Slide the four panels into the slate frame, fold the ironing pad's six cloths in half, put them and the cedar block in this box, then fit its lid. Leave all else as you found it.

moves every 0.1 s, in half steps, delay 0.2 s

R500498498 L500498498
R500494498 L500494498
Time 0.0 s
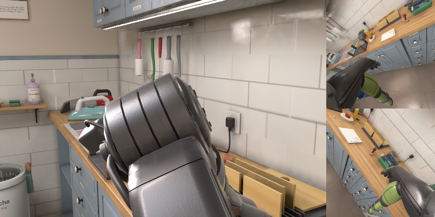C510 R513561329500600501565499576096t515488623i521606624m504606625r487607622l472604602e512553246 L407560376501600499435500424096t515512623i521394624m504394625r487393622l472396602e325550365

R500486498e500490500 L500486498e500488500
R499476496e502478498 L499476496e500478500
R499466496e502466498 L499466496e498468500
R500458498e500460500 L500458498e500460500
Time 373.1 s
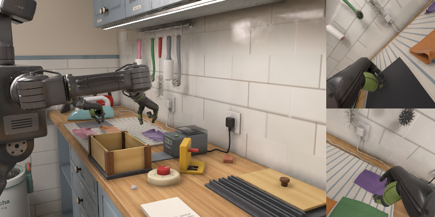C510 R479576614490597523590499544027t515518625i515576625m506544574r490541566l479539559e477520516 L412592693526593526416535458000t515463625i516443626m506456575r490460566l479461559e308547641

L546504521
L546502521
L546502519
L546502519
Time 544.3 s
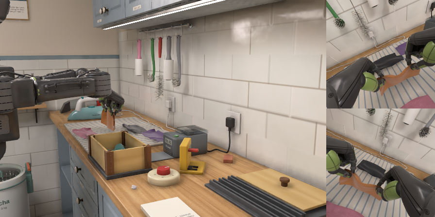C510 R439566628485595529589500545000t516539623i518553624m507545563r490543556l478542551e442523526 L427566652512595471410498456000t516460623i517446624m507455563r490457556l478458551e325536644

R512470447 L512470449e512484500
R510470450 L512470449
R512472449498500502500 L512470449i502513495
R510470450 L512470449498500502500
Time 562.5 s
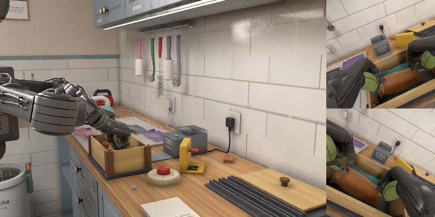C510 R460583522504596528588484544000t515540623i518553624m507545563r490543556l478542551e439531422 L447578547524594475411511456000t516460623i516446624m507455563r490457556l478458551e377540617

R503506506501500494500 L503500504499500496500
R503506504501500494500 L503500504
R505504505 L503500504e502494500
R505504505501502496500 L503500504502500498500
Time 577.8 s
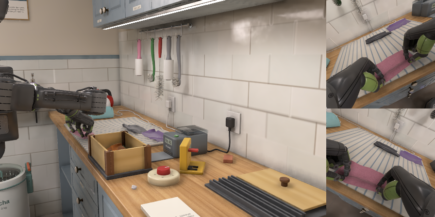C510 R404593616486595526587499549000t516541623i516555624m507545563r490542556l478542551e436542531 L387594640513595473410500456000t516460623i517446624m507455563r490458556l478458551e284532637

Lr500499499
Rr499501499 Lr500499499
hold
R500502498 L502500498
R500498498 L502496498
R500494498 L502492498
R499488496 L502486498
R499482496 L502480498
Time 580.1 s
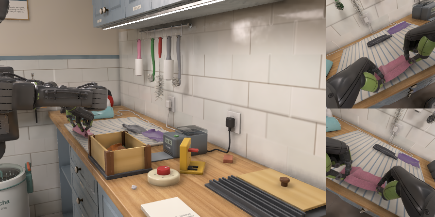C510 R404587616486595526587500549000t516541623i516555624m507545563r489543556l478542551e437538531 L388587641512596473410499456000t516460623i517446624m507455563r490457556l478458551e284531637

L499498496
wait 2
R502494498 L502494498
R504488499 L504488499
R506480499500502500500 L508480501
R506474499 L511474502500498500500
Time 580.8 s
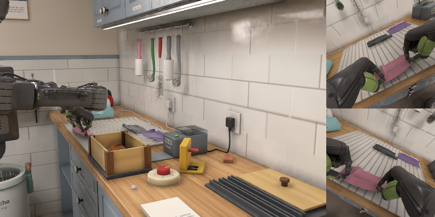C510 R404586617486595526587500549000t516541623i516555624m507545563r489543556l478542551e437538531 L388586641512596473410499456000t516460623i517446624m507455563r490457556l478458551e284531637

R508468501500502500500 L513468504
R510462500500504498500 L517462503
R510460500 L517460503
R510460498500502500500 L516460501
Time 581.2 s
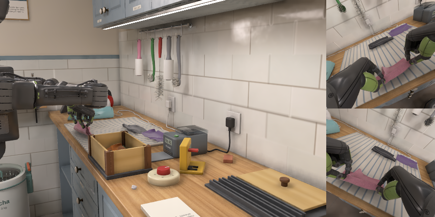C510 R406580617487596526588499547000t516541623i516555624m507545563r489543556l478542551e437534531 L391580642513595473411499455000t516460623i517446624m507455563r490457556l478458551e287531638

R512460496 L514460500
R509458493500502500500 L514458498
R507458493 L514456496
R507458493500502500500e502460498 L514458496e511500506
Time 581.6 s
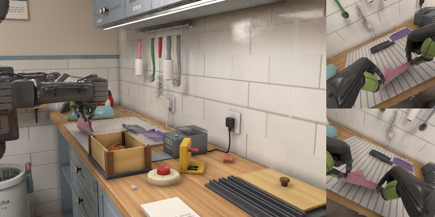C510 R408572617487596526589499546000t516541623i516555624m507545563r489543556l478542551e438529530 L394572643513595473411499455000t516460623i517446624m507455563r490457556l478458551e290531640

R507462493e501460496 L512462496e517494505
R507468493 L510468496
R505476495 L508476497i502513495
R503484495 L506484497
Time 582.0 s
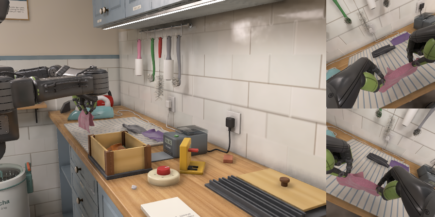C510 R410564616488596526589499545000t516541623i516555624m507545563r489543556l478542551e439522529 L397564642513595473411499455000t515460623i516445624m507455563r490457556l478458551e293530641

R501490496 L504490497
hold
L499496496
hold
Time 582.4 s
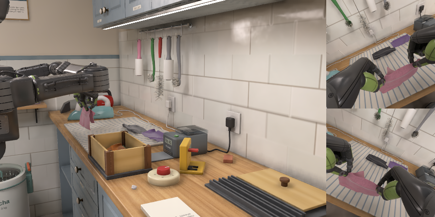C510 R411561616488596526589499545000t516541623i516555624m507545563r489543556l478542551e439521529 L398562642513595473411499455000t515460623i516446624m507455563r490457556l478458551e295530641

Lt501487495
hold
hold
hold
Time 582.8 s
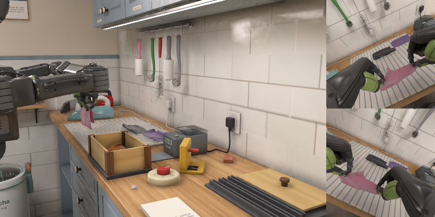C510 R411561616488596526589499545000t516541623i516555624m507545563r489543556l478542551e439521529 L398561642513595473411499455000t516460623i516446624m507455563r490457556l478458551e295530641

hold
hold
hold
hold
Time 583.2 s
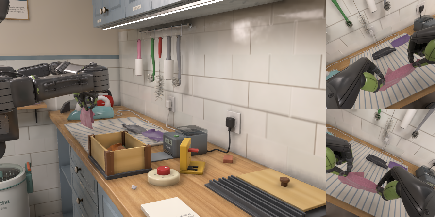C510 R411561616488596526589499545000t516541623i516555624m507545563r489543556l478542551e439521529 L398561642513595473411499455000t516460623i516446624m507455563r490457556l478458551e295530641

hold
hold
hold
hold
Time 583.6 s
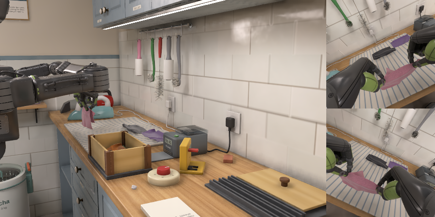C510 R411561616488596526589499545000t516541623i516555624m507545563r489543556l478542551e439521529 L398562642513595473411499455000t516460623i516446624m507455563r490457556l478458551e295530641

hold
hold
hold
hold
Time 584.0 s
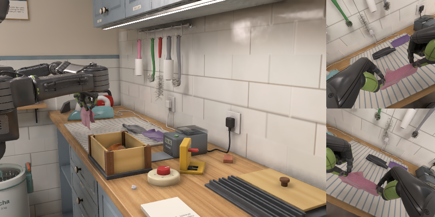C510 R411561616488596526589499545000t516541623i516555624m507545563r489543556l478542551e439521529 L398562642513595473411499455000t516460623i516446624m507455563r490457556l478458551e295530641

hold
hold
hold
hold
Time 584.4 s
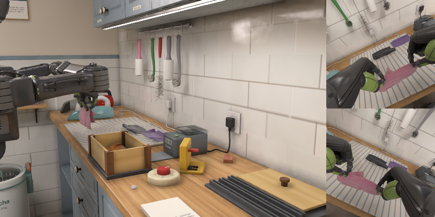C510 R411561616488596526589499545000t516541623i516555624m507545563r489543556l478542551e439521529 L398562642513595473411499455000t516460623i516446624m507455563r490457556l478458551e295530641

hold
hold
hold
hold
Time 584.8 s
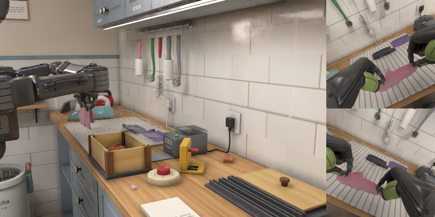C510 R411561616488596526589499545000t516541623i516555624m507545563r489543556l478542551e439521529 L398562642513595473411499455000t516460623i516446624m507455563r490457556l478458551e295530641

hold
hold
hold
hold
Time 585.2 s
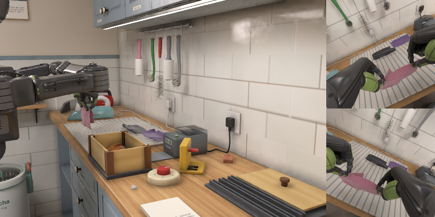C510 R411561616488596526589499545000t516541623i516555624m507545563r489543556l478542551e439521529 L398562642513595473411499455000t516460623i516446624m507455563r490457556l478458551e295530641

hold
hold
hold
hold
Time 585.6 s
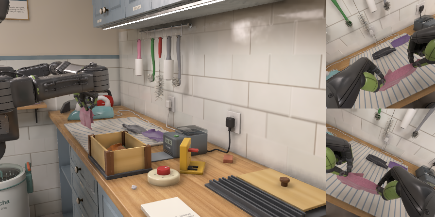C510 R411561616488596526589499545000t516541623i516555624m507545563r489543556l478542551e439521529 L398562642513595473411499455000t516460623i516446624m507455563r490457556l478458551e295530641

hold
hold
hold
hold
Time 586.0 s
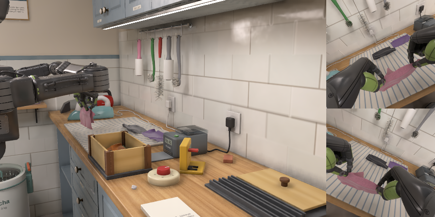C510 R411561616488596526589499545000t516541623i516555624m507545563r489543556l478542551e439521529 L398562642513595473411499455000t516460623i516446624m507455563r490457556l478458551e295530641

hold
hold
hold
hold
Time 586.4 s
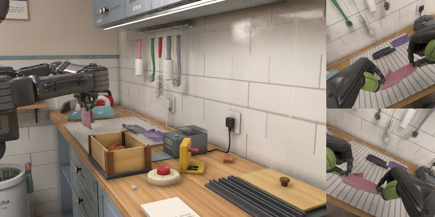C510 R411561616488596526589499545000t516541623i516555624m507545563r489543556l478542551e439521529 L398562642513595473411499455000t516460623i516446624m507455563r490457556l478458551e295530641

hold
hold
hold
hold
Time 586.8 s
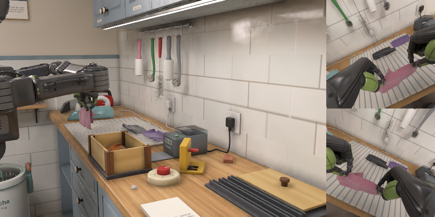C510 R411561616488596526589499545000t516541623i516555624m507545563r489543556l478542551e439521529 L398562642513595473411499455000t516460623i516446624m507455563r490457556l478458551e295530641

hold
hold
hold
hold
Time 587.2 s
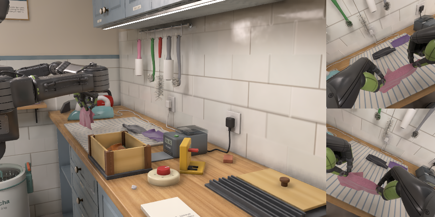C510 R411561616488596526589499545000t516541623i516555624m507545563r489543556l478542551e439521529 L398562642513595473411499455000t516460623i516446624m507455563r490457556l478458551e295530641

hold
hold
hold
hold
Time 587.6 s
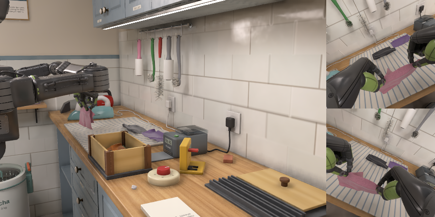C510 R411561616488596526589499545000t516541623i516555624m507545563r489543556l478542551e439521529 L398562642513595473411499455000t516460623i516446624m507455563r490457556l478458551e295530641

hold
hold
hold
hold
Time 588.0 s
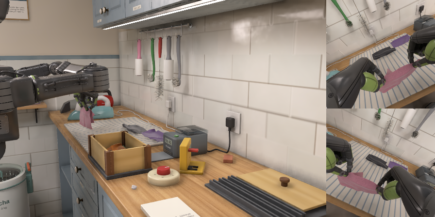C510 R411561616488596526589499545000t516541623i516555624m507545563r489543556l478542551e439521529 L398562642513595473411499455000t516460623i516446624m507455563r490457556l478458551e295530641

hold
hold
hold
hold
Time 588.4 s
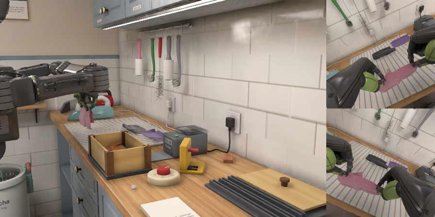C510 R411561616488596526589499545000t516541623i516555624m507545563r489543556l478542551e439521529 L398562642513595473411499455000t516460623i516446624m507455563r490457556l478458551e295530641

hold
hold
hold
hold
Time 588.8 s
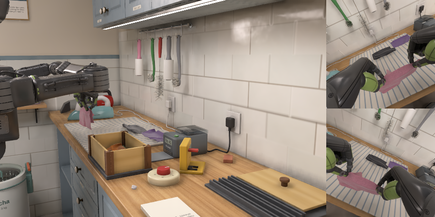C510 R411561616488596526589499545000t516541623i516555624m507545563r489543556l478542551e439521529 L398562642513595473411499455000t516460623i516446624m507455563r490457556l478458551e295530641

hold
hold
hold
hold
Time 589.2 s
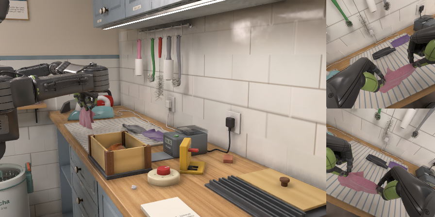C510 R411561616488596526589499545000t516541623i516555624m507545563r489543556l478542551e439521529 L398562642513595473411499455000t516460623i516446624m507455563r490457556l478458551e295530641

hold
hold
hold
hold
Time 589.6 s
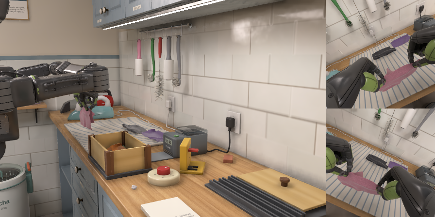C510 R411561616488596526589499545000t516541623i516555624m507545563r489543556l478542551e439521529 L398562642513595473411499455000t517460623i517446624m507455563r490457556l478458551e295530641

hold
hold
hold
hold
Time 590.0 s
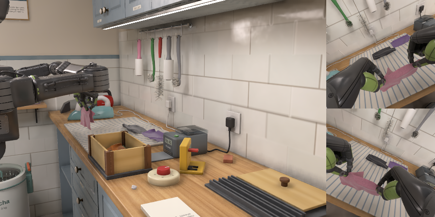C510 R411561616488596526589499545000t516541623i516555624m507545563r489543556l478542551e439521529 L398562642513595473411499455000t516460623i517446624m507455563r490457556l478458551e295530641

hold
hold
hold
hold
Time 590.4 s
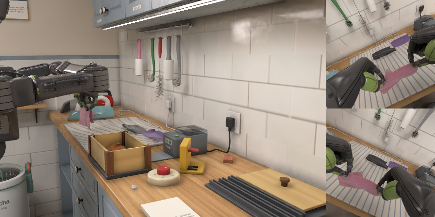C510 R411561616488596526589499545000t516541623i516555624m507545563r489543556l478542551e439521529 L398562642513595473411499455000t516460623i516446624m507455563r490457556l478458551e295530641

hold
hold
hold
hold
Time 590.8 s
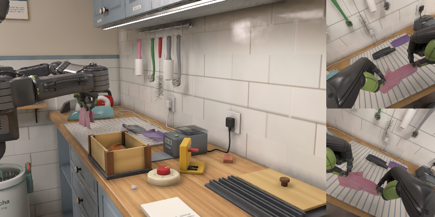C510 R411561616488596526589499545000t516541623i516555624m507545563r489543556l478542551e439521529 L398562642513595473411499455000t517460623i517446624m507455563r490457556l478458551e295530641

hold
hold
hold
hold
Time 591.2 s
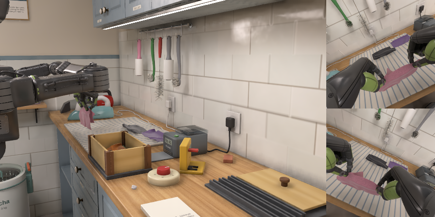C510 R411561616488596526589499545000t516541623i516555624m507545563r489543556l478542551e439521529 L398562642513595473411499455000t517460623i517446624m507455563r490457556l478458551e295530641

hold
hold
hold
hold
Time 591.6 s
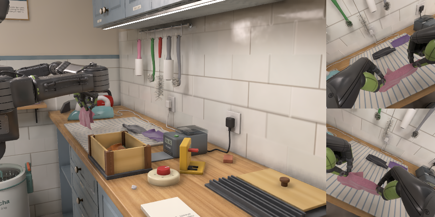C510 R411561616488596526589499545000t516541623i516555624m507545563r489543556l478542551e439521529 L398562642513595473411499455000t517460623i517446624m507455563r490457556l478458551e295530641

hold
hold
hold
hold
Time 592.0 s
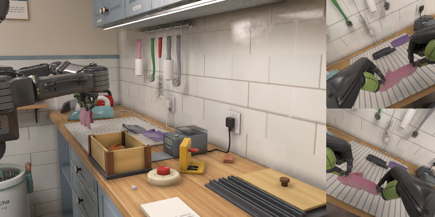C510 R411561616488596526589499545000t516541623i516555624m507545563r489543556l478542551e439521529 L398562642513595473411499455000t517460623i517446624m507455563r490457556l478458551e295530641

hold
hold
hold
hold
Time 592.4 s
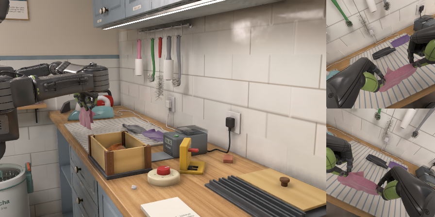C510 R411561616488596526589499545000t516541623i516555624m507545563r489543556l478542551e439521529 L398562642513595473411499455000t517460623i517446624m507455563r490457556l478458551e295530641

hold
hold
hold
hold
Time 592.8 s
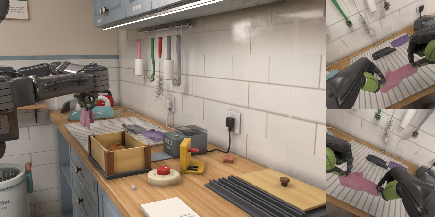C510 R411561616488596526589499545000t516541623i516555624m507545563r489543556l478542551e439521529 L398562642513595473411499455000t517460623i517446624m507455563r490457556l478458551e295530641

hold
hold
hold
hold
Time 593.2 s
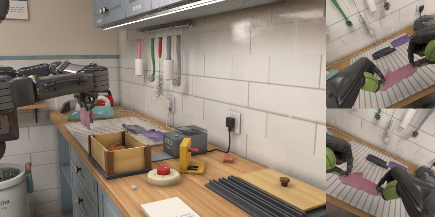C510 R411561616488596526589499545000t516541623i516555624m507545563r489543556l478542551e439521529 L398562642513595473411499455000t517460623i517446624m507455563r490457556l478458551e295530641

hold
hold
hold
hold
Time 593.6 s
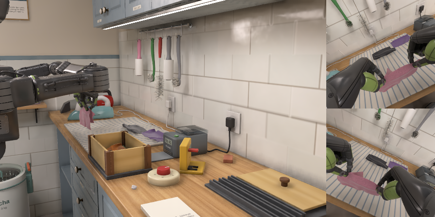C510 R411561616488596526589499545000t516541623i516555624m507545563r489543556l478542551e439521529 L398562642513595473411499455000t517460623i517446624m507455563r490457556l478458551e295530641

hold
hold
hold
hold
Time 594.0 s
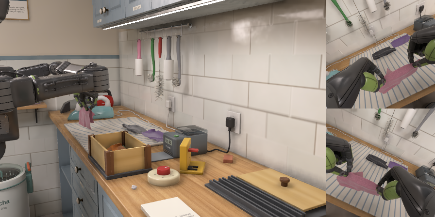C510 R411561616488596526589499545000t516541623i516555624m507545563r489543556l478542551e439521529 L398562642513595473411499455000t517460623i517446624m507455563r490457556l478458551e295530641

hold
hold
hold
R506496497 L506498497
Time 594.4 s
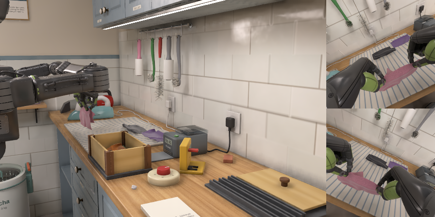C510 R411561616488596526589499545000t516541623i516555624m507545563r489543556l478542551e439521529 L398562642513595473411499455000t517460623i517446624m507455563r490457556l478458551e295530641

R514496496 L514498496
R525498494 L525496494
R533498493 L535496492
R543496491 L545496491502500500500
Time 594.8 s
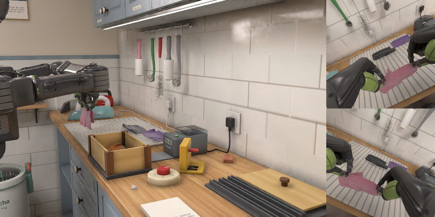C510 R413561616488596526589499545000t516541623i516555624m507545563r489543556l478542551e440521528 L400562642513595473411499455000t517460623i517446624m507455563r490457556l478458551e298530642

R549496490 L549496492
R551496490 L551494490
R549496490 L551494490
R549496490502502502500 L551494492
